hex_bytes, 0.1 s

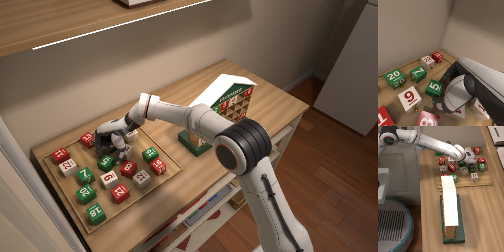R -270 809 619, -13 95 -29, -91 0 42, 31, tips 21 31 176, 22 103 178, 9 62 104, -14 58 92, -31 57 82. Base. Camera 852, 4 71 71, 100 -6 0

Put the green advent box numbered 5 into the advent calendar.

7FA8047FA7F88A37F7C5F8008008008008008008008008008017FE80C800800800800800800
